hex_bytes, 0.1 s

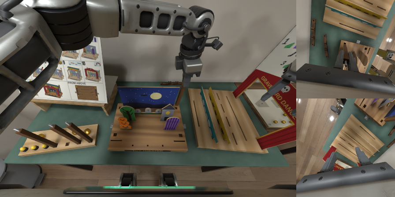R 367 245 173, -1 100 -1, -70 0 71, 60. L 151 307 323, 13 99 0, 0 0 -100, 13. Base. Head 0 52. Camera 527, 0 79 61, 100 0 0

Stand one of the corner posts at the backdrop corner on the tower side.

80080080080080080073C7F680084B800800800FFF800800800800800
